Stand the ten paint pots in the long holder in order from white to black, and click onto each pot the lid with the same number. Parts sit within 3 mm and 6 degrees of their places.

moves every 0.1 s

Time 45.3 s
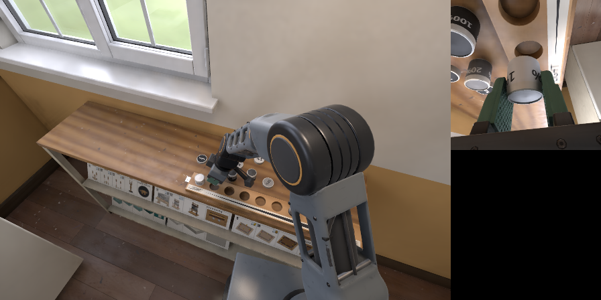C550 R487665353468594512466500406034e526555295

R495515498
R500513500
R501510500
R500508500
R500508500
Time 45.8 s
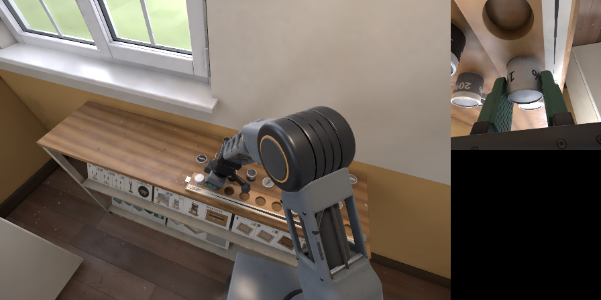C550 R486671352468594512466500406034e524558298

R500507500
R500506500
R500504500
hold
hold
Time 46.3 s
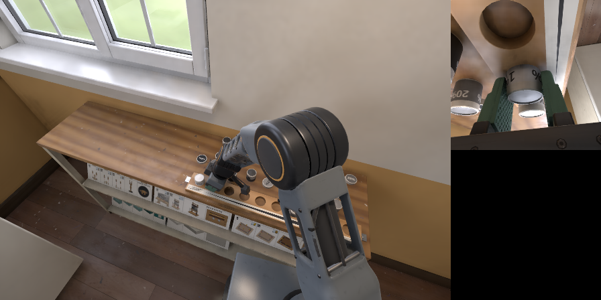C550 R486674352468594512466500406034e523560299

R500501500499500500520
hold
R500501500500500500500
hold
hold
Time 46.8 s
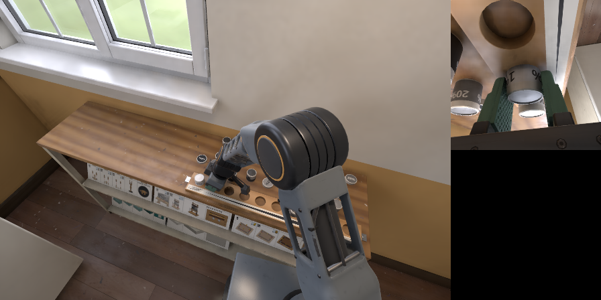C550 R486674352468594512466500406035e523560299

hold
hold
hold
hold
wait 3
R501487500500500499500
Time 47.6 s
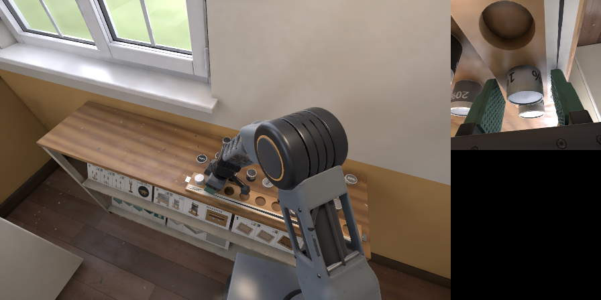C550 R486674352468594512466500406054e523560299

R501476503499500498500
R501476516497500493500
R502486532495500486500
R504495541494500482500
R505500541494501483500
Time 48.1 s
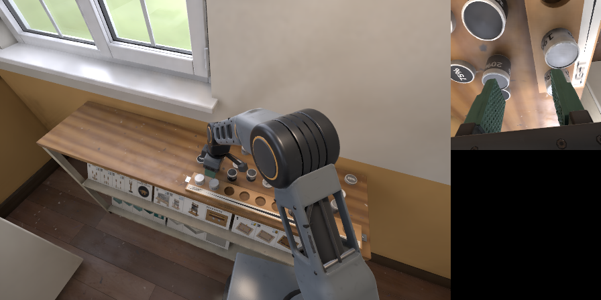C550 R487665365487599505466500406054e522562301

R504505534495501486500
R502508525496500489500
R501505513
R501502504500500498500
hold
